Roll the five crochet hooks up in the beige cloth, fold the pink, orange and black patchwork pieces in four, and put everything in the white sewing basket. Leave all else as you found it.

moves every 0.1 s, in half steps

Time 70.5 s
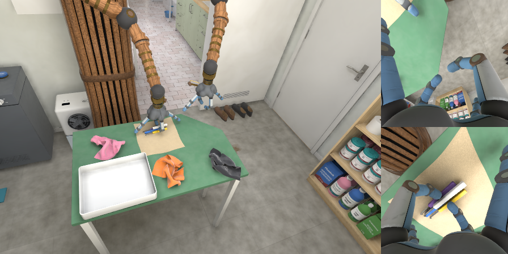C544 R473749497500600500545500411028t500476663i646500658m500524662r354500657e426607557 L545721525500600500451500587026t500523663i646500658m500477663r354500658e551579601

R497480503t500487506m500516509
R497474503t500484515m500515514
R496470501t500483514m500518514
R496468499t500482509m500519509
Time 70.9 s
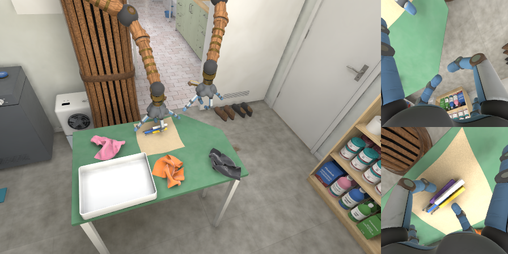C544 R473745498500600500545500411061t500460673i646500658m500540673r354500657e427603560 L545721525500600500451500587026t500523663i646500658m500477663r354500658e551579601

R486468493500496500500t500483502m500520503
R476466488500492500500t500482500m500520501
R463464479500488500500t500483500m500517500e510478506
R450464470499484502500t500488500e509480504
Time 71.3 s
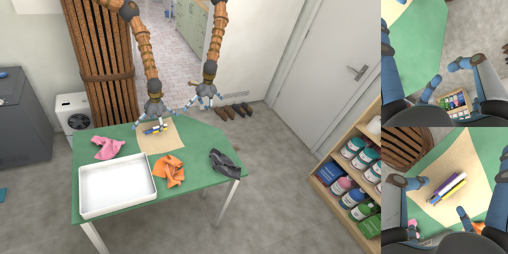C544 R469737495501600500550500413111t500435678i646500658m500566679r354500657e429599564 L545721525500600500451500587026t500523663i646500658m500477663r354500658e551579601

R445464465501480502500
R443464466500480500500
R443462466500480500500
R443462466500480500500
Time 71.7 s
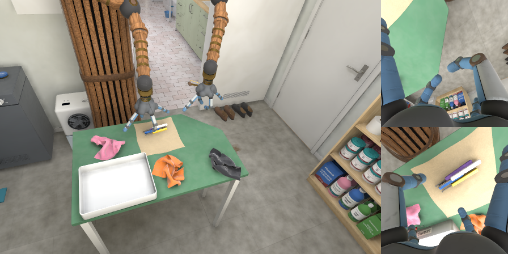C544 R457729487501600500563500422123t500428678i646500658m500571679r354500657e430596565 L545721525500600500451500587026t500523663i646500658m500477663r354500658e551579601

R443464464500480500500e505492495
R443464464499480502500e504496493
R442468462499480502500e502502491
R440476460500478500500e500510485
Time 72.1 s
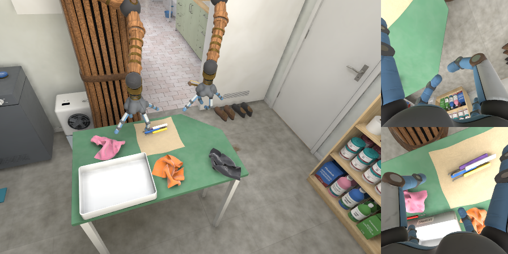C544 R445722478500600500574500433123t500428678i646500658m500571679r354500657e430595565 L545721525500600500451500587026t500523663i646500658m500477663r354500658e551579601

R434486456500476500500e496520478
R433492452500474500500e493530473
R431496450500472500500e490534470
R431500450500470500500e489536468
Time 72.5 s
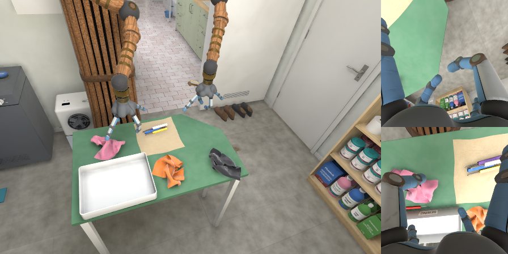C544 R431720468501600500586500450123t500428678i646500658m500571679r354500657e429601560 L545721525500600500451500587026t500523663i646500658m500477663r354500658e551579601

R431500450498470501500e487538466
R433500450498472501500
R431498450500472500500
R430500448500472500500
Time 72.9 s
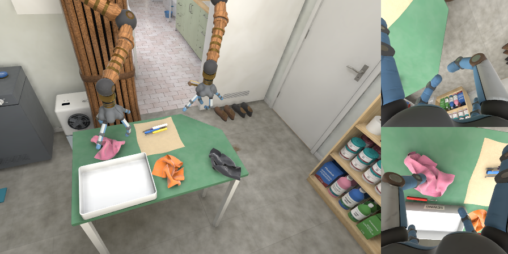C544 R417720456500600500595500470123t500428678i646500658m500571679r354500657e425610552 L545721525500600500451500587026t500523663i646500658m500477663r354500658e551579601

R431500450500472500500e480540458
R431500450500472500500e480538456
R433498450498472501500e476538457
R431498450498472501500e472540456
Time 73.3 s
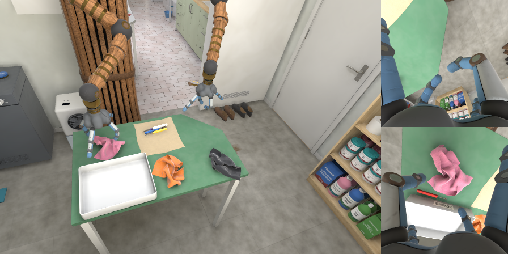C544 R402720445500600500600500492123t500428678i646500658m500571679r354500657e420619542 L545721525500600500451500587026t500523663i646500658m500477663r354500658e551579601

R431498450499470498500e469540453
R431500450500470500500e466540451
R433500450498472501500e464538452
R433500450498472499500e462536452
